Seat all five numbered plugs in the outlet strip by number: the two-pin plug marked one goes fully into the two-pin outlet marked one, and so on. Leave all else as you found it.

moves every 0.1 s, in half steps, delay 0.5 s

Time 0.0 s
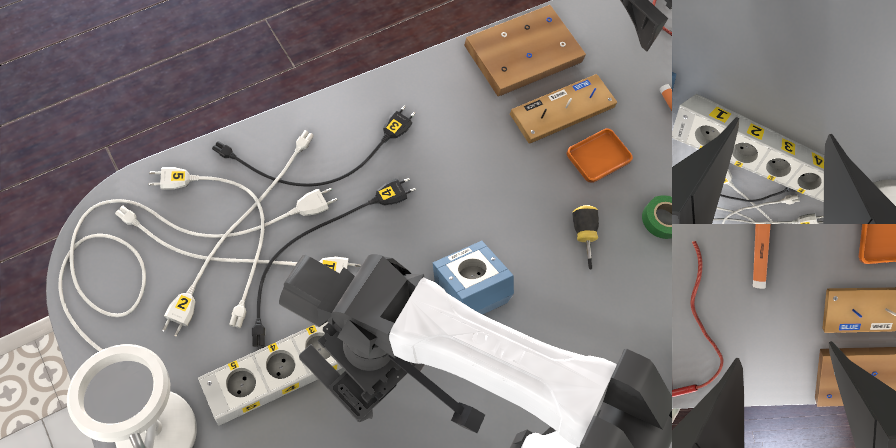C565 R634742443500600498422499437075 L527741308501600501423501436075

hold
L486500511500496504500
L465500529501492512500
L440500552500486518500
L415502578502482523500
L390506606505478530500
L370510627508476533500
L360514642509472536500
L357518652510470539460
L358520659513468540500
L362520661517466542500
L365518663518464543500
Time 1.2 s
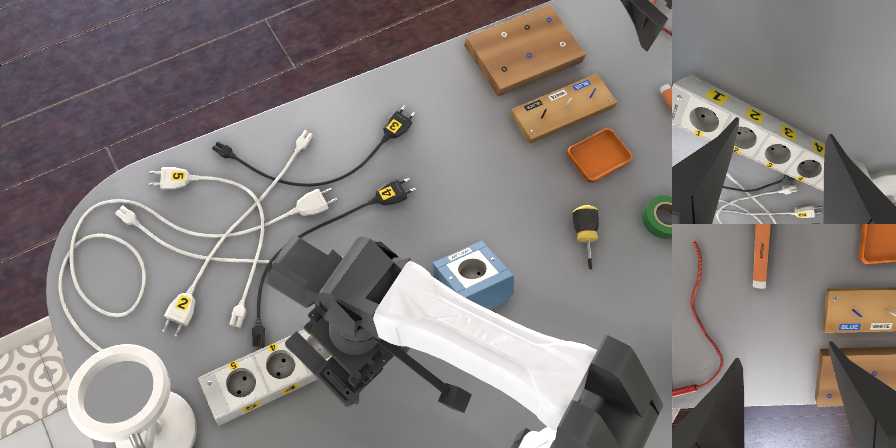C565 R634742443500600498422499437075 L520741316495600501426497433075

L365516663522462545500
L366514665526462547500
L366514665530460547500
L367516664534460549500
L368516662538458549500
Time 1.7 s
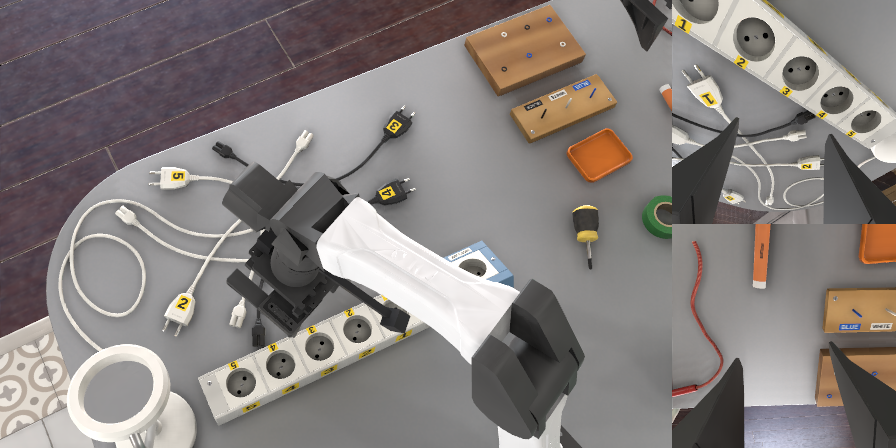C565 R634742443500600498422499437075 L499744340477597504436489424071

L375516656542460546500
L385514650543462544500
L401514636541466539500
L419516620536470534500
L438522594529476526500
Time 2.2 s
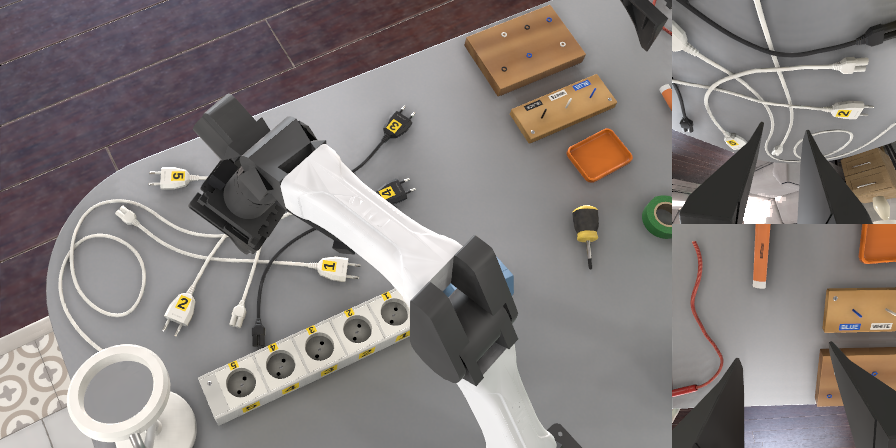C565 R634742443500600498422499437075 L479746366455589512453488413035

L457528570
L471530548514486512500
L480528530
L486522520
hold
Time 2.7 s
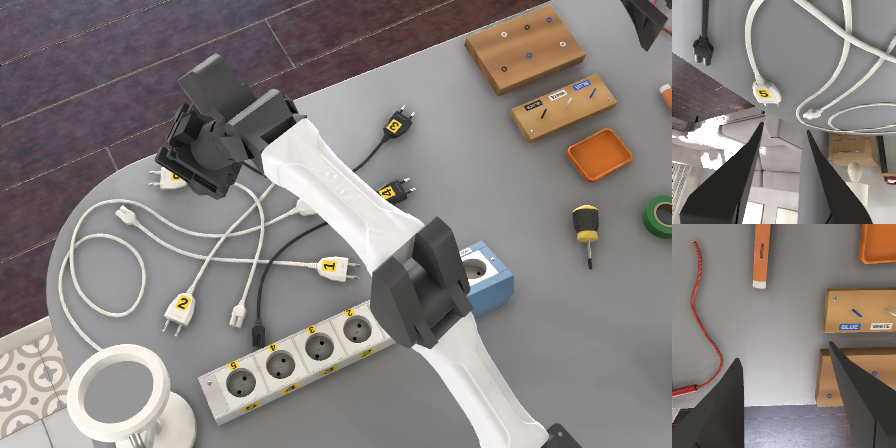C565 R634742443500600498422499437075 L464749388436574519470499405035

hold
L494510512503496504500
hold
L495514509
hold
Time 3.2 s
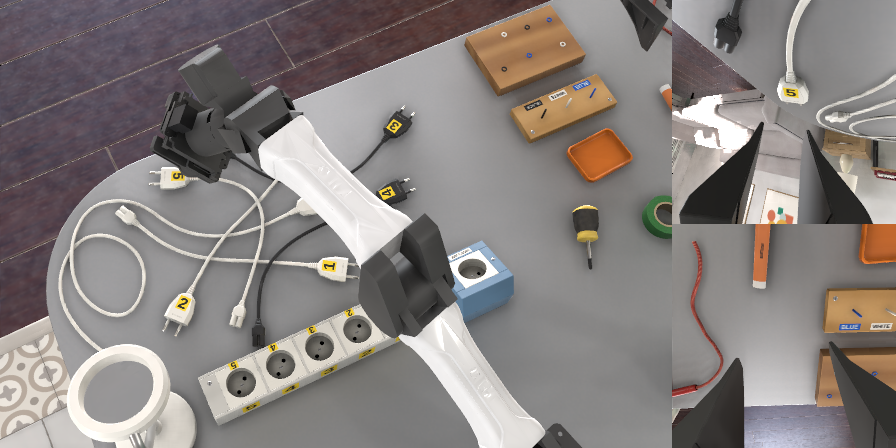C565 R634742443500600498422499437075 L460752394432570520475503403035

L495522511
L491532518501496503500
L493536519503496504500
L497536514
L504540509
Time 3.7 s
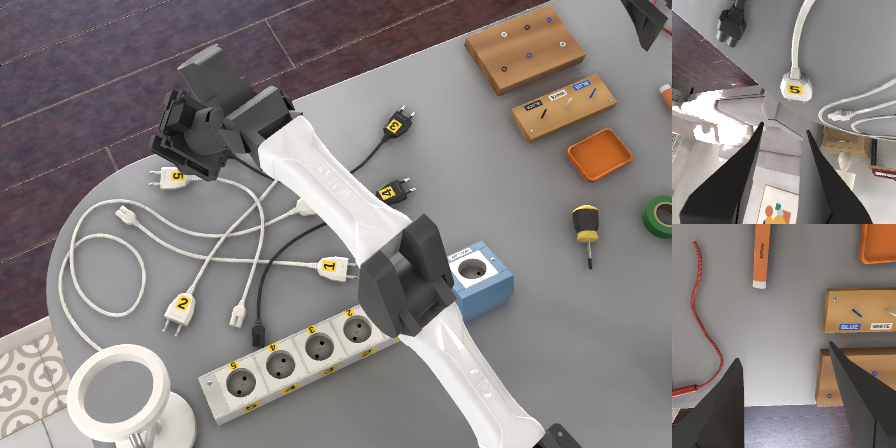C565 R634742443500600498422499437075 L459752395430569521476505403035

L507548504502498501500
L511566497496498498500
L508568497496498498500
L502548505502498501500
L499542506502498501490
L499554506
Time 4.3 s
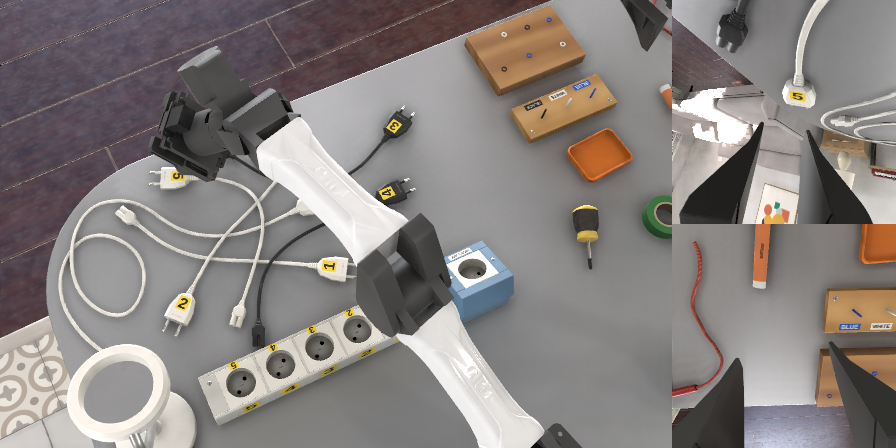C565 R634742443500600498422499437075 L459758396430569520477504403035

L502570510504500497474
L503576511
hold
L515576505
hold
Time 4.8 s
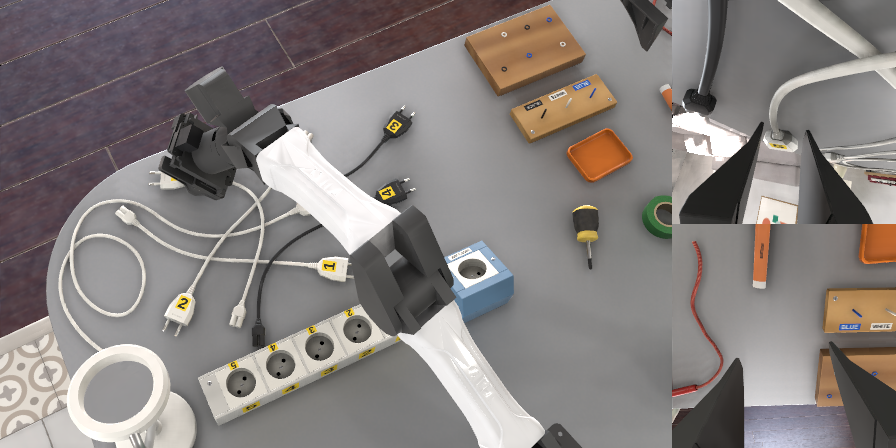C565 R634742443500600498422499437075 L461767393432572515478499403025

hold
hold
L518506487497492492500
L512446481503480499500
L521422472505466498500
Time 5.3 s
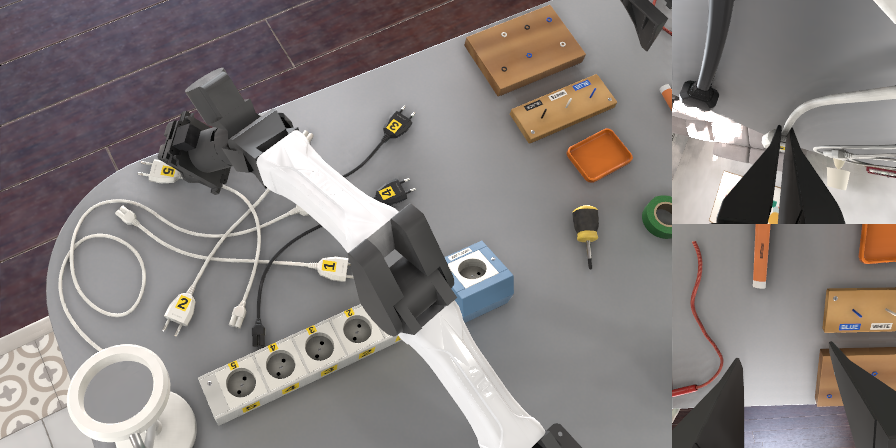C565 R634742443500600498422499437075 L458767396428567518478503402006

L537414463505452498500
L556420452505440498500
L572436447504432500500
L580448449505434503500
L577462454506438505500
L564488458505448507500
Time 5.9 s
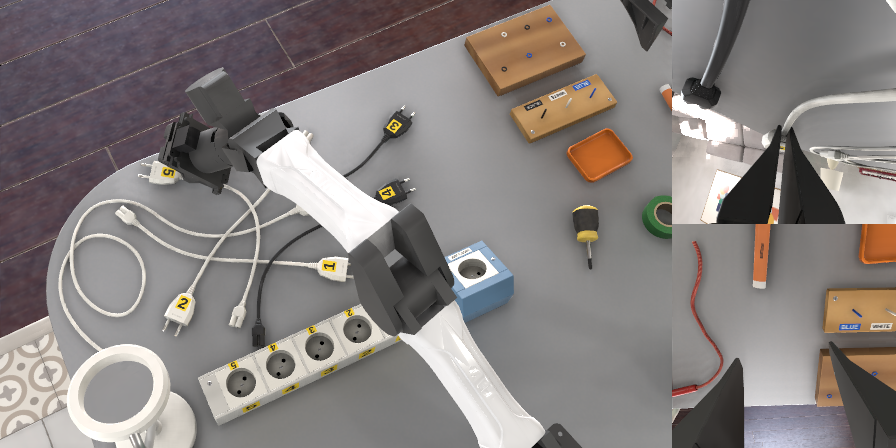C565 R634742443500600498422499437075 L459765394428568513486504401006

L549514466503458508500
L534546468497470505500
L526568471493478501500
L517560475491486500500
L511546483
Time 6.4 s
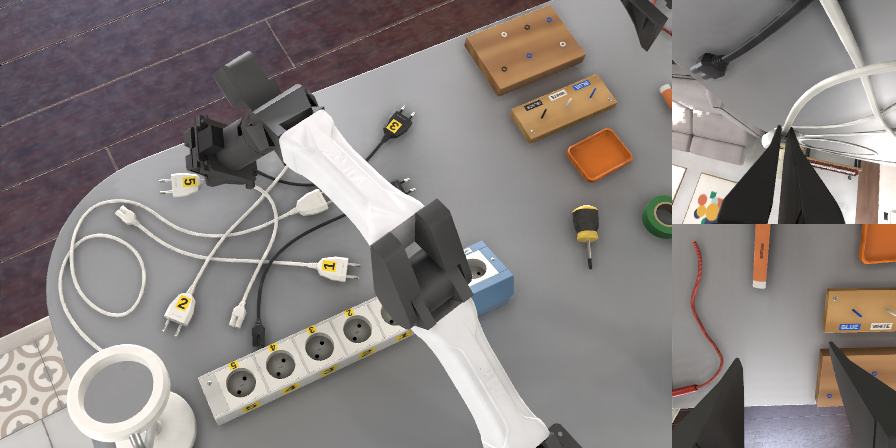C565 R634742443500600498422499437075 L470760389428569494515507401006

L508538488
hold
hold
hold
L506518496497500496522
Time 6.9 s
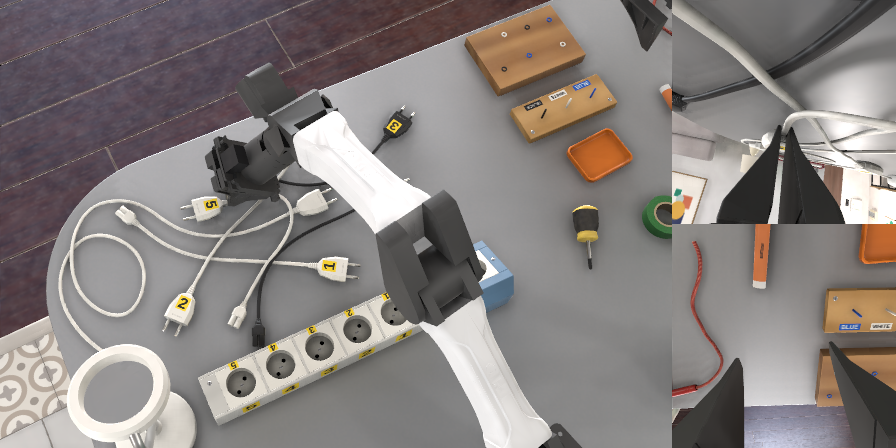C565 R634742443500600498422499437075 L474767385429568484527505404006

L502496501499502497500
L511470505490518493500
L521446506480534487500
L528428512466558483500
L529422517455578479500
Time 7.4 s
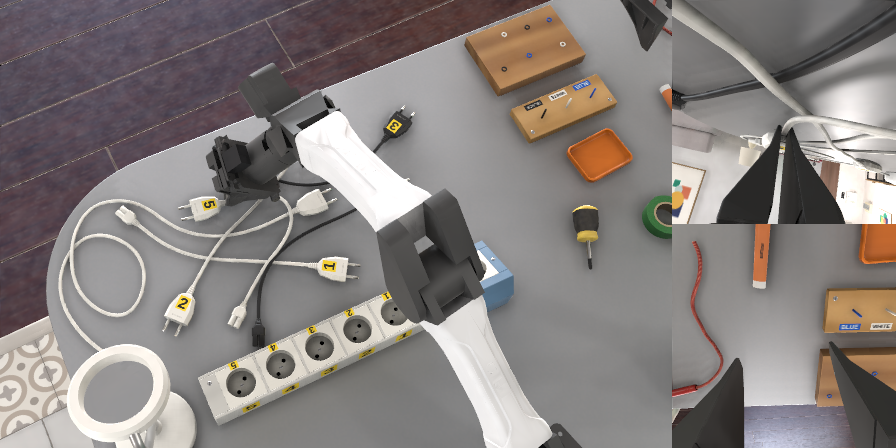C565 R634742443500600498422499437075 L473767385427566483528506404017

L533448515439598474500
L538480508423612470500
L538496504413622469500
L534500499405630470500
L525498499404634473500
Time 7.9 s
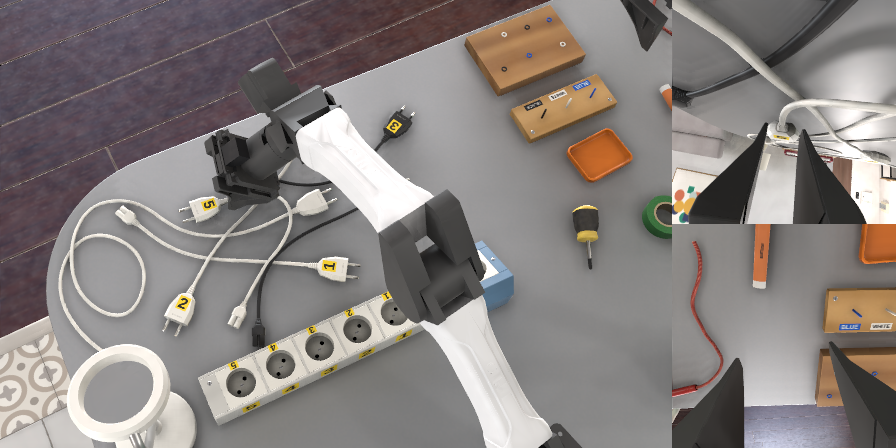C565 R634742443500600498422499437075 L474763386427568487515497401028

L519500498403636475500
L512508495400636476500
L508514493397636477500
L501514494397636477500
L496514494399638478500
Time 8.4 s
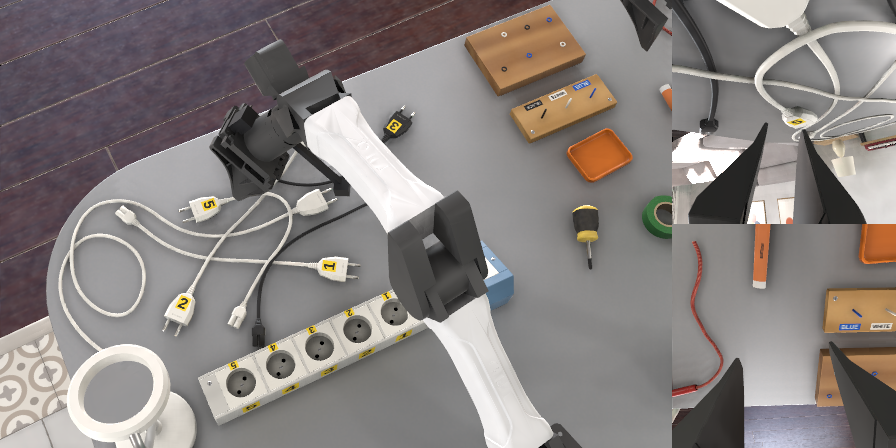C565 R634742443500600498422499437075 L479758387432573499461462416028

L487516491400636476500
L478518486401634474500
L474524489403632475500
L472528493405630474500
L474530498414624474500
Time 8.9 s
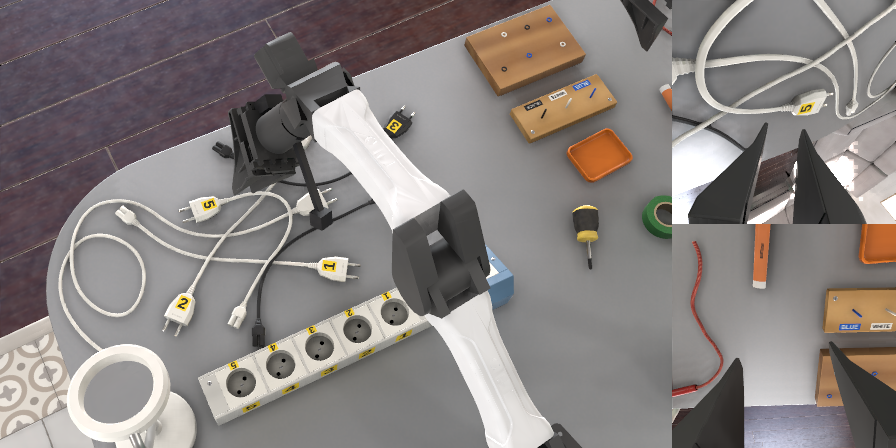C565 R634742443500600498422499437075 L479757386440580503421441482028

L471528499422614476500
L472526502435598478500
L476524503446584482500
L481524506459566484500
L487526504469552486500
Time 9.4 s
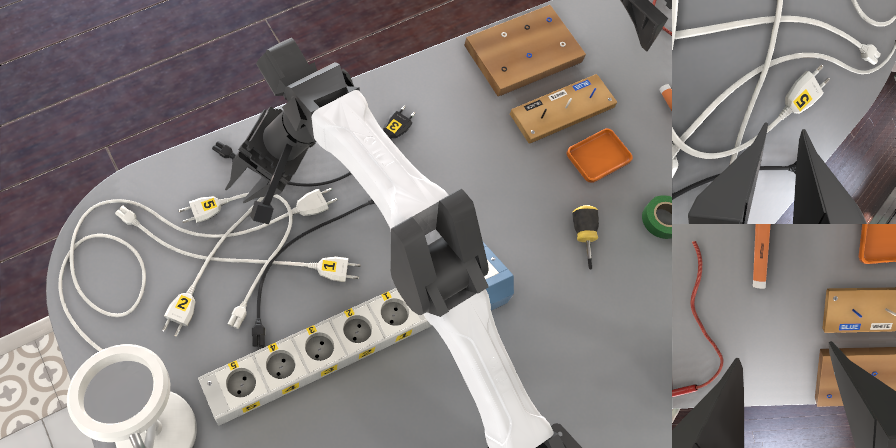C565 R634742443500600498422499437075 L476758384449586499430459558028

L492524503477536488500
hold
L496522498488516492500
L498522499
hold
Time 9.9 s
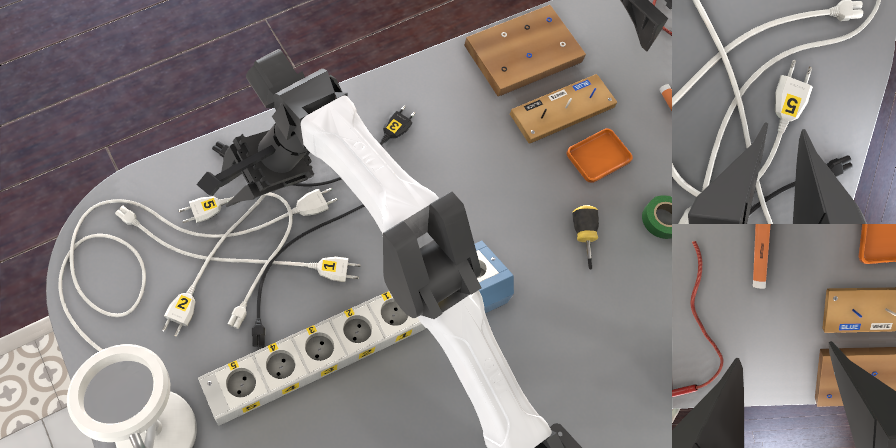C565 R634742443500600498422499437075 L472759384454589495460484590028

hold
L498528508500498500500
L498538517502494505500
L503558515500494504500
L507574513496492503500
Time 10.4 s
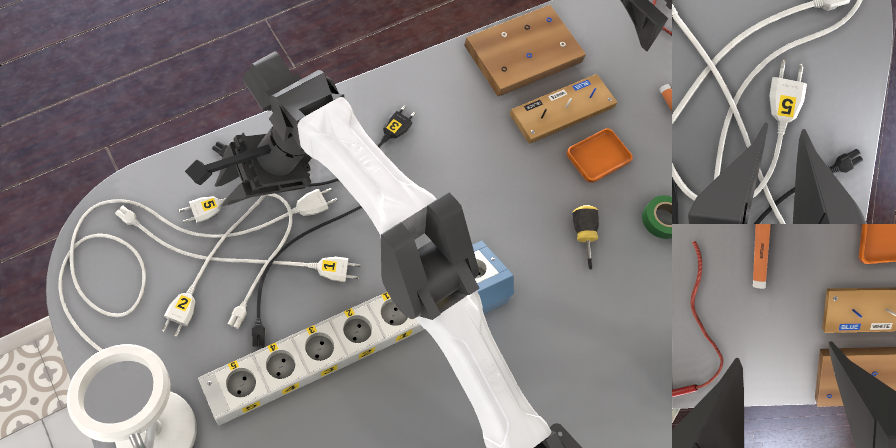C565 R634742443500600498422499437075 L472759385455589495468489594028

L505574507
L507568504493496501500
L507558499
L506550496494498499490
L505552496
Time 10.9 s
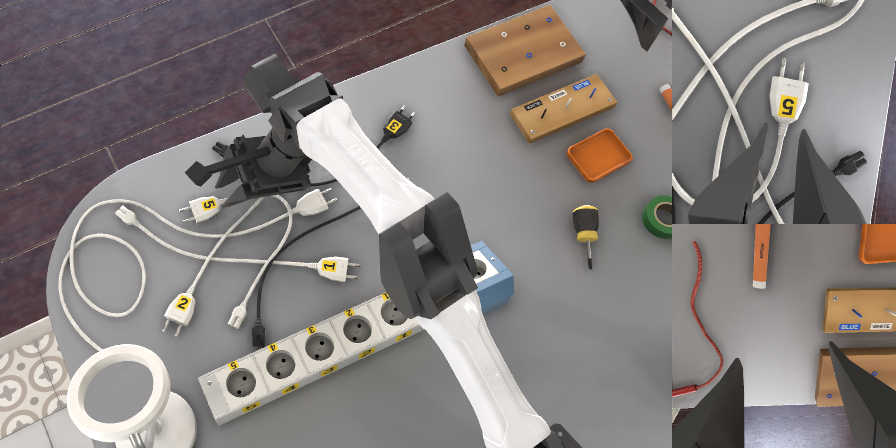C565 R634742443500600498422499437075 L472762386455589495468489594028

L505564496
L505566496
hold
L505564498499498493482
L505564498501498489500
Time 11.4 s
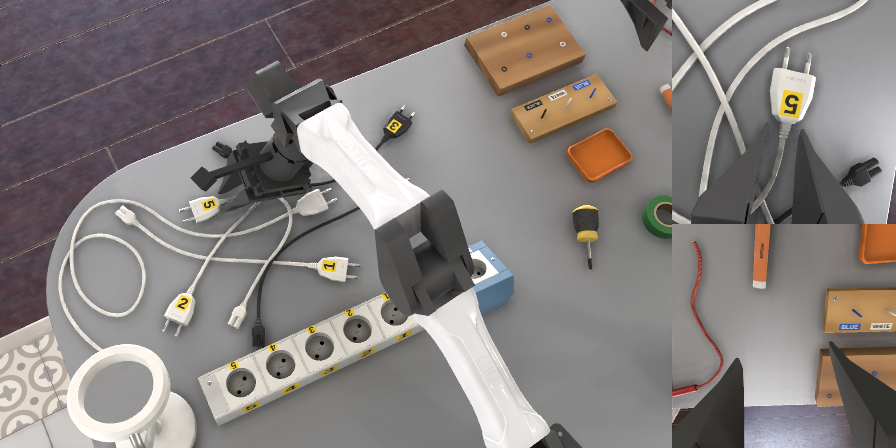C565 R634742443500600498422499437075 L472767387454589493467490594018

hold
hold
hold
hold
L507502504505500489500
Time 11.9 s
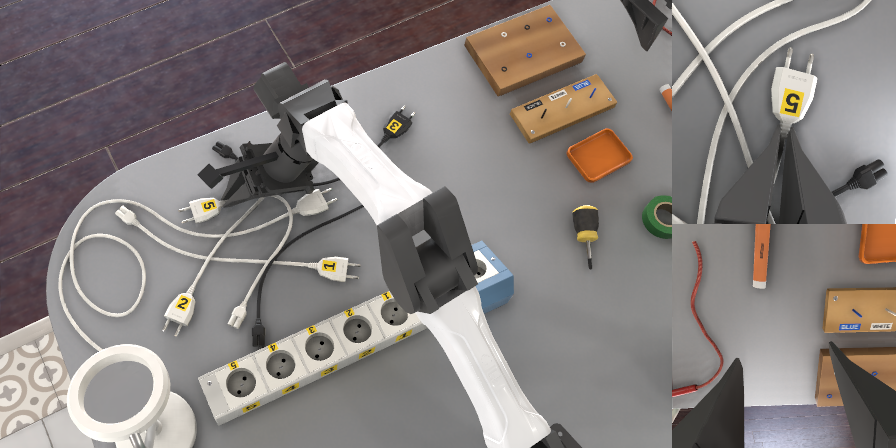C565 R634742443500600498422499437075 L472767386450586490466491594008

L504446505510500494500
L495402502522490500500
L483366494536476509500
L468354470548458516500
L456352442561442517500
L446354421571432520500
L443364406578426519500
L443382406580426519500
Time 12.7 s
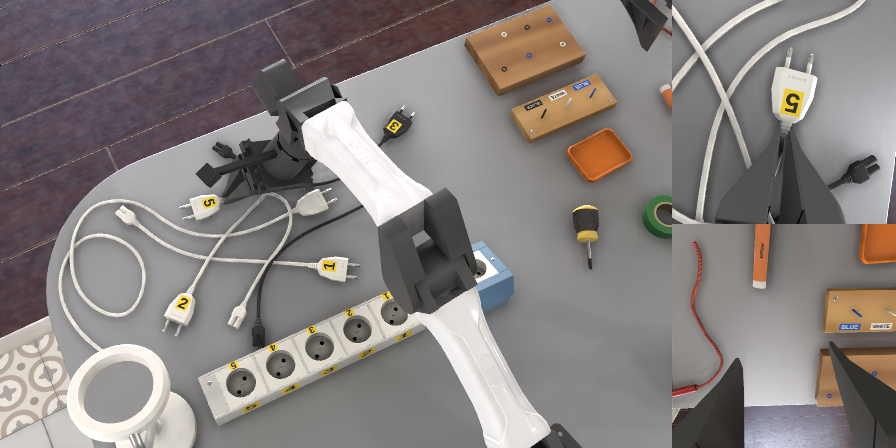C565 R634742443500600498422499437075 L472763387451587493465488593008

L448394413585426519500
L454398418587430519500
L462400420588430520500
L472402418591432519500
L479404418594432519500
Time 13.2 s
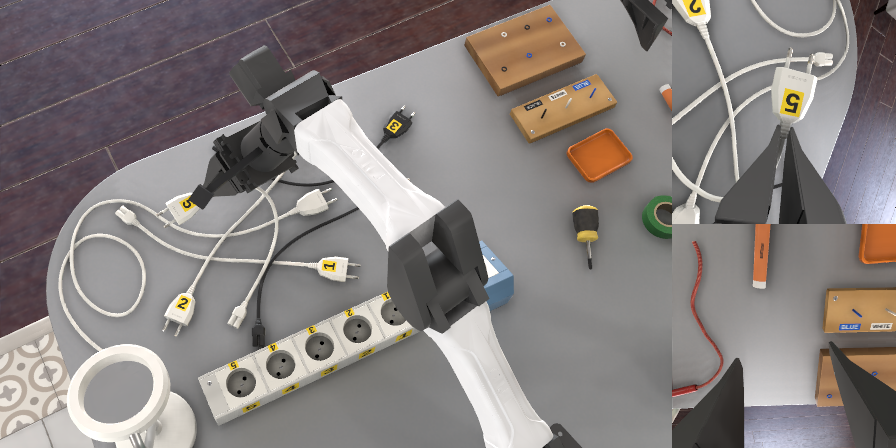C565 R634742443500600498422499437075 L465743374445583501442460571008

L488414418595434517500
L498428420596436515500
L507444425597436511500
L518460430597438509500
L528474436598440505500
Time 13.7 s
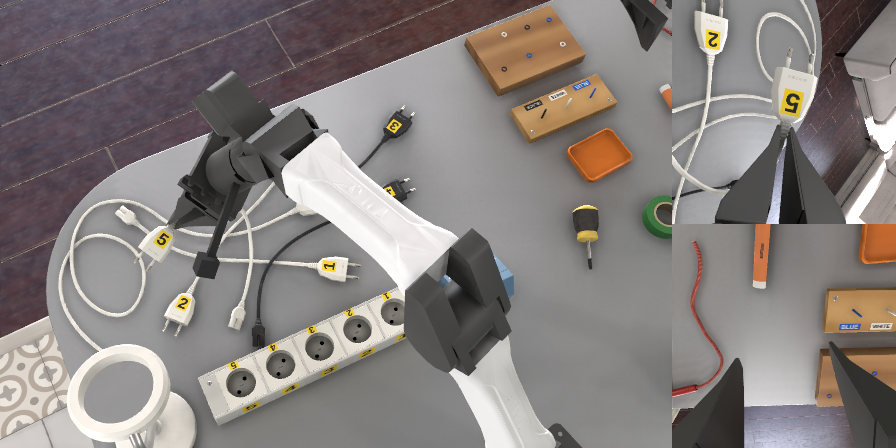C565 R634742443500600498422499437075 L459730358436576510428436525008

L538484439599440503500
L546488440600442502500
L550492442600442502500
L550490442601444504500
L548490441600444506500
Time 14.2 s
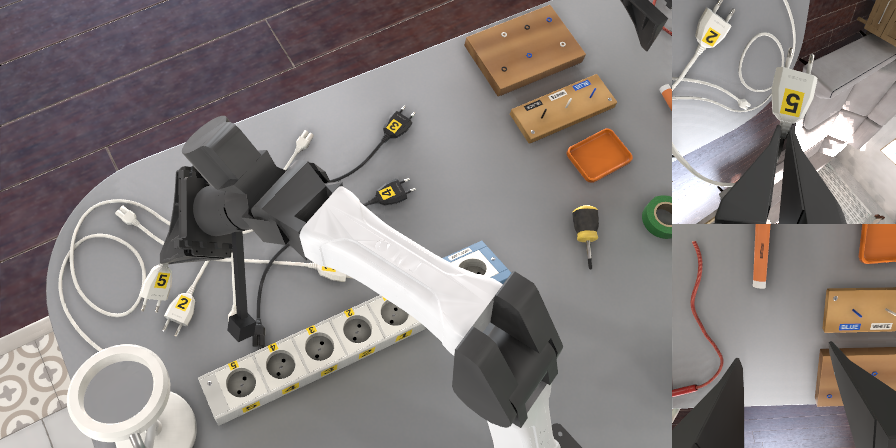C565 R634742443500600498422499437075 L460723342428567518431433472008

L546486440598446510500
L542484440596448513500
L538490443588452518500
L532502447578458519500
L524532461558468514500
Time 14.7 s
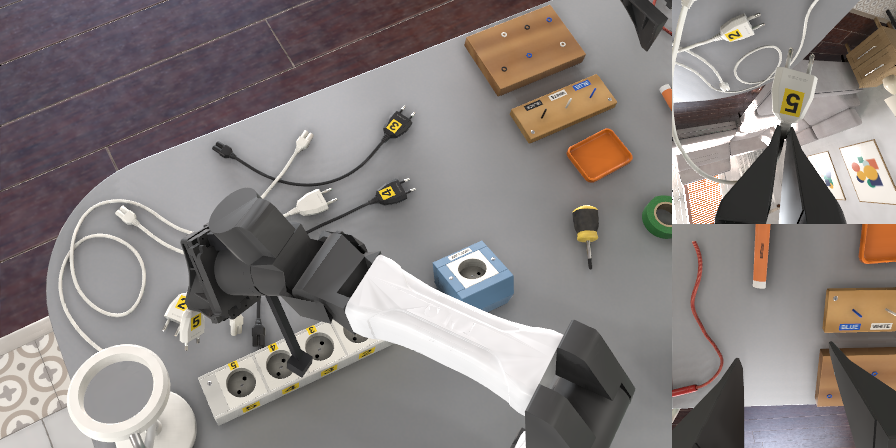C565 R634742443500600498422499437075 L470726329423560523446458427008

L516560477541480507500
L507566490527488505500
L503560499517496502500
L499538502512498504500
L494520504
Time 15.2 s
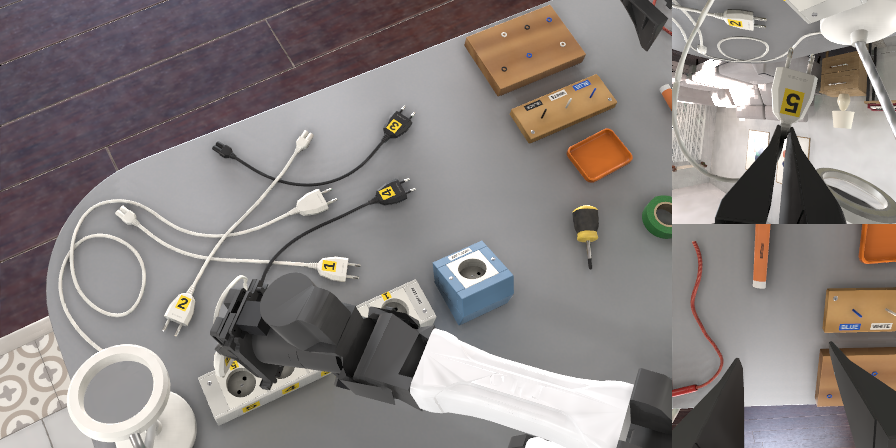C565 R634742443500600498422499437075 L478729317415547522470490405008

hold
L494508504
hold
hold
hold
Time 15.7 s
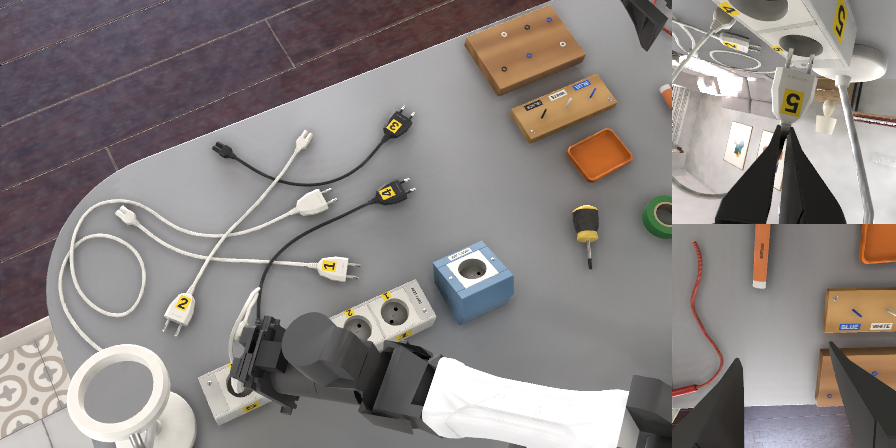C565 R634742443500600498422499437075 L480739315414546522475499403008

L496516503
L498522504
L498528504504500497500
L501534503
L501532503502500496500
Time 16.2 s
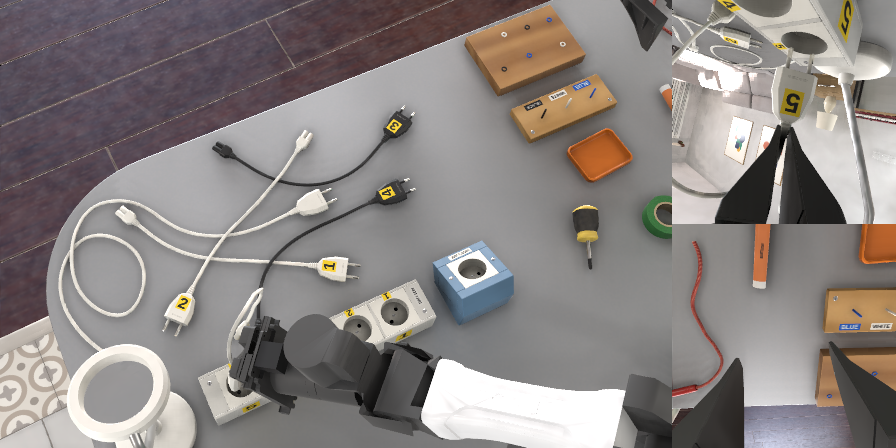C565 R634742443500600498422499437075 L480739315413544522475500403008

L501528503
hold
L498516504503500499500
hold
hold
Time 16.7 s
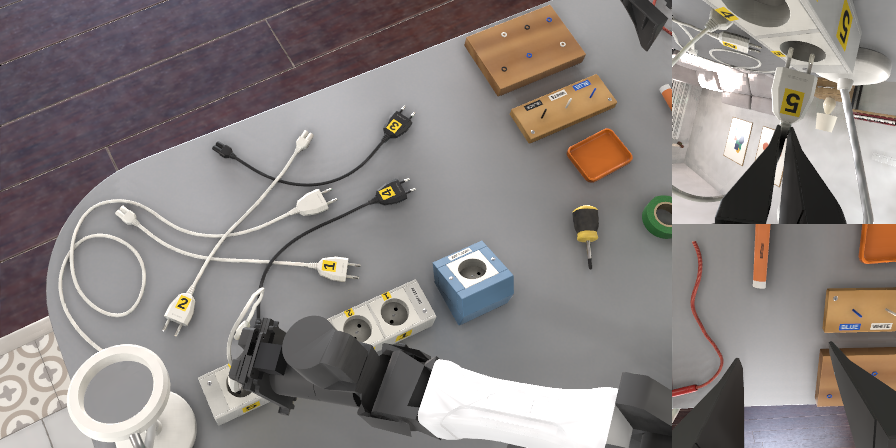C565 R634742443500600498422499437075 L480741315414545522475500403008

hold
L501510503
hold
hold
L502512501
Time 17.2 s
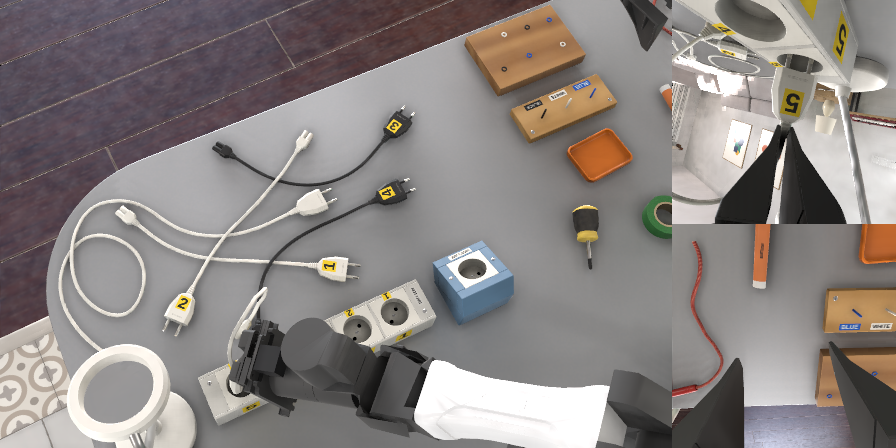C565 R634742443500600498422499437075 L480743315414546522475500403008

hold
L502516501
L501516503
L504520502503500499500
L510534498501500494500
L518548496497500487500
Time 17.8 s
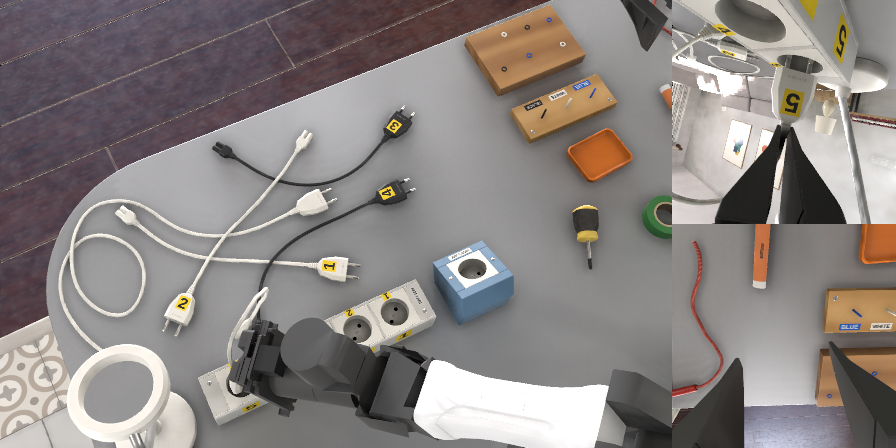C565 R634742443500600498422499437075 L480743315414546522475500403008

L521550495
hold
hold
hold
hold
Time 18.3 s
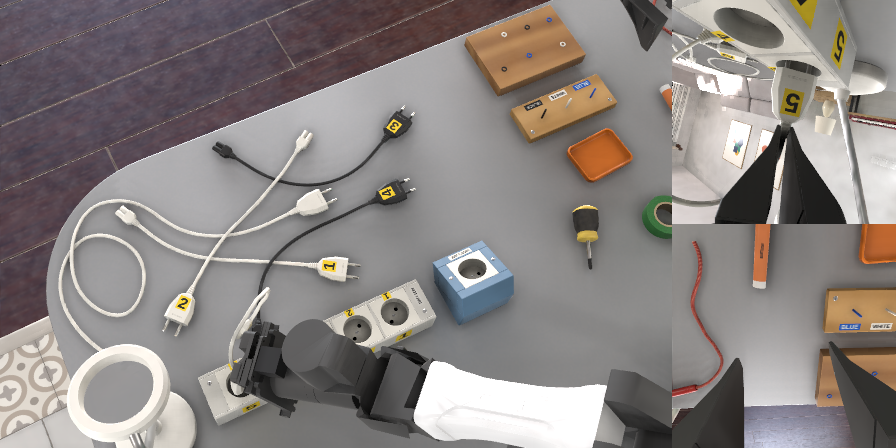C565 R634742443500600498422499437075 L480744315414546522475500403008

L537566490491500478500
L556592483484500465500
L588630473477502448500
L622670459471502429500
L661706445463502409500
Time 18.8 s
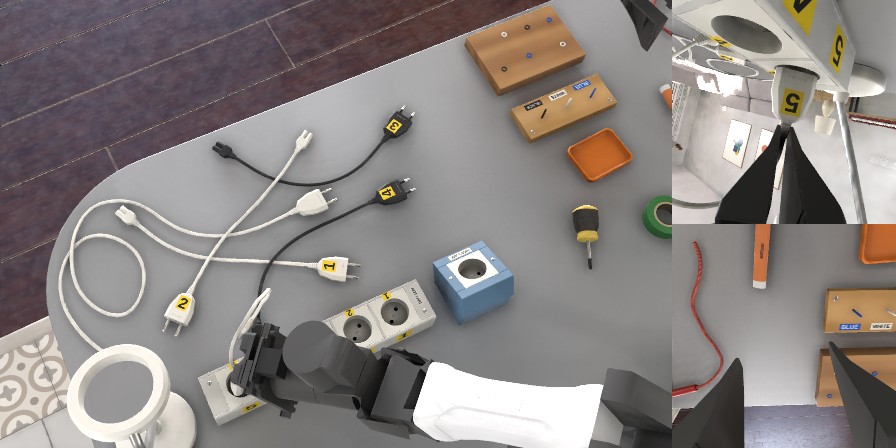C565 R634742443500600498422499437075 L480745315414546522475500403008

L701738432457502391500
L745762416451502372500
L778770404447502361500
L792774398446502356500
L781756403449502362500
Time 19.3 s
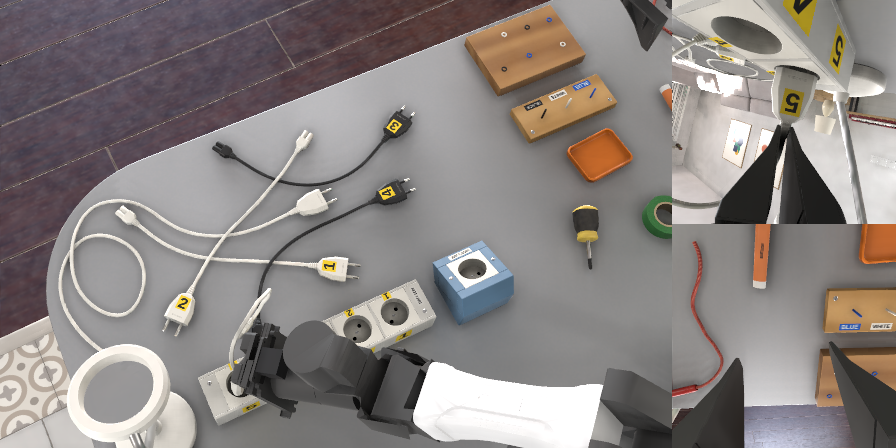C565 R634742443500600498422499437075 L481746315414546521475499403008

L702704430462502398500
L613636463476502441500
L536542491495500484500
L475454514509498522500
L452410520514498539500
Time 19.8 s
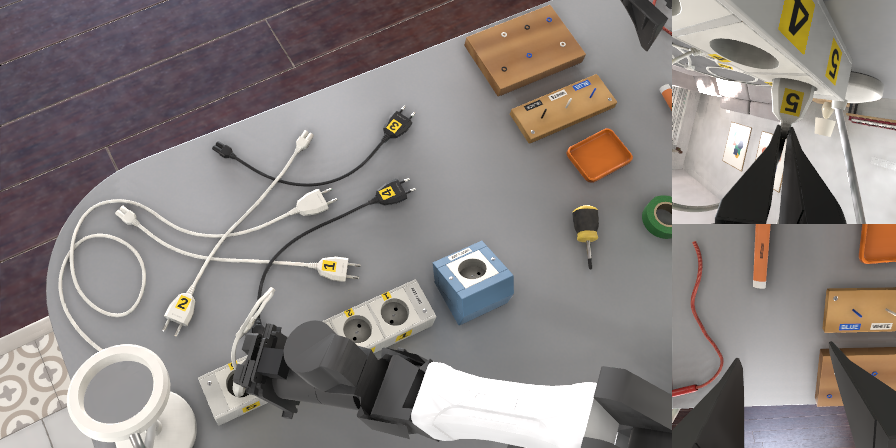C565 R634742443500600498422499437075 L482751315416551520475498403008

L449396521516498544500
L469440511511498528500
L491488504504498509500
L496500503503498504500
L499502502
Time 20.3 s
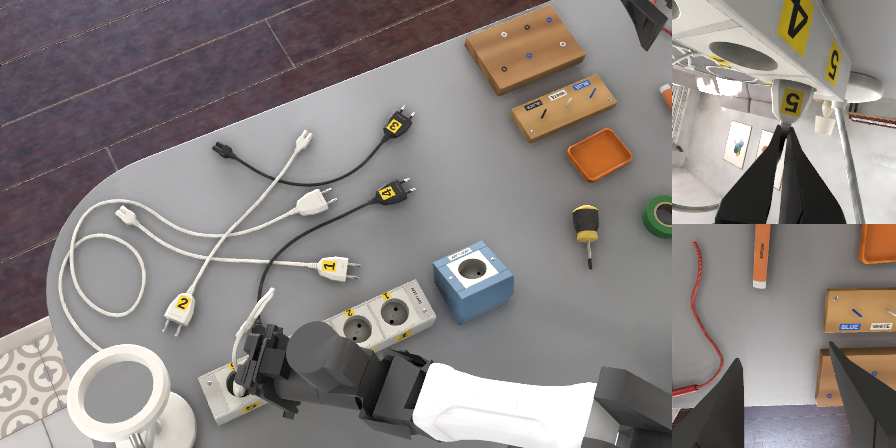C565 R634742443500600498422499437075 L481747315414546521475498403008

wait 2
L544568484491500473500
L596636466480502443500
L660696442468502409500
L729750417455502376500
L809786388443504343500
L877810360433504313500
L897810355430504307500
L891796358
L835772384442504336500
L772748407453504364500
L706712430462502393500
L646672451471502420500
L591624470482502448500
L544570489491500473500
L501506503502500501500
L469450513511500523500
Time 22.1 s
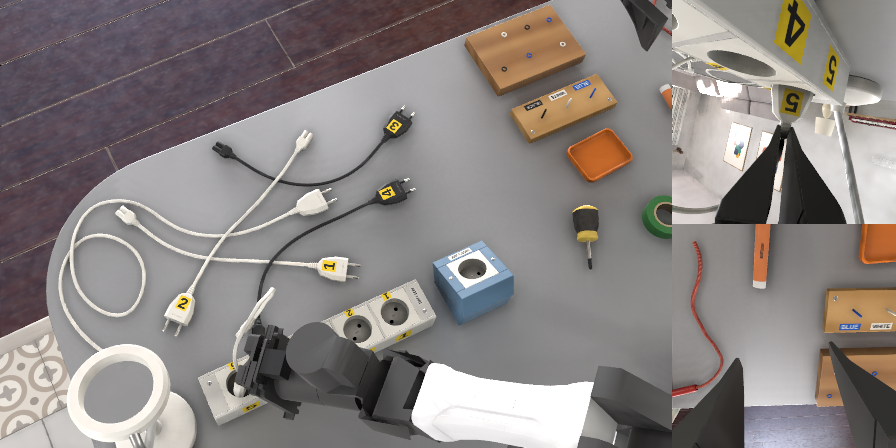C565 R634742443500600498422499437075 L483752314416550521475498403008

L453418517515498537500
L448398518518498543500
L466438510513498527500
L487484503506500510500
L493496501504500505500
hold
L494496504
hold
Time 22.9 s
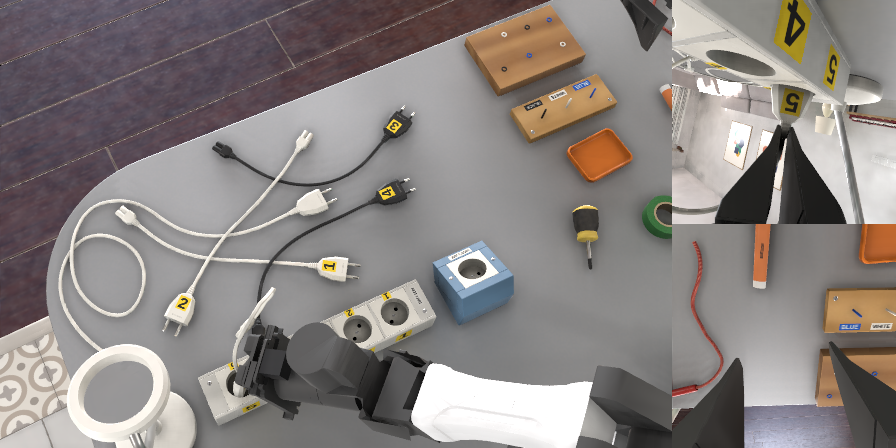C565 R634742443500600498422499437075 L481748315413546521475498403008

L494496504504500505516
L495494502503500504500
L501498498499500502500
L531514487497498489500
L564524481496498478500
L591510488500500469500
L612496505509504460500
L619496540516508443500
L621504580522512426500
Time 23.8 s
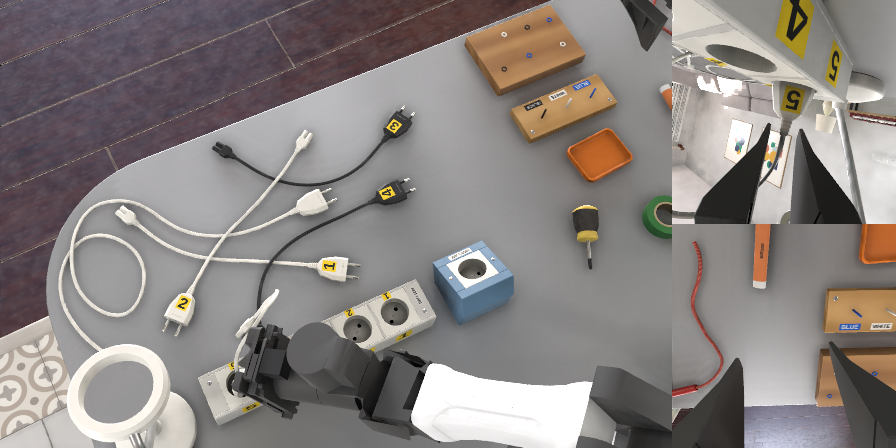C565 R634742443500600498422499437075 L480748315413545521475498403024

L614498619526514414500
L609488643529510407531
L609490656527504399500
L616498660521496392500
L620506657515488387500
